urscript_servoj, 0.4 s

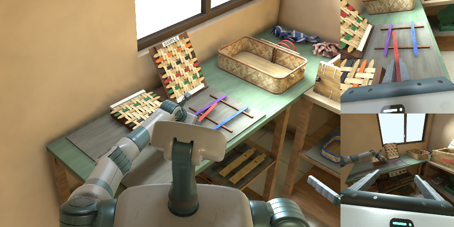R joints -19 30 79 144 -77 83 -4, 341 -452 1108, 89 37 -25, 33 -92 -20, 128. L joints 63 2 -53 51 -135 50 3, 903 -66 885, 60 -42 -68, -58 -82 -1, 15. Torso joints 702. Base. Camera -573 9 2030, 80 2 -60, 2 -100 -1
servoj([-0.3383, 0.5198, 1.3778, 2.5132, -1.3394, 1.4444, -0.0618]) # right
rq_move(0) # right
servoj([1.1056, 0.0388, -0.9280, 0.8985, -2.3623, 0.8735, 0.0457]) # left
rq_move(226) # left
set_torso([0.702])
set_base([0.000, 0.000, 0.0000])

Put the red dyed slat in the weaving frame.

servoj([1.0604, 0.2537, -0.9056, 1.3206, -2.3248, 1.0786, 0.1463]) # left
rq_move(255) # left
set_base([0.000, 0.000, 0.0002])
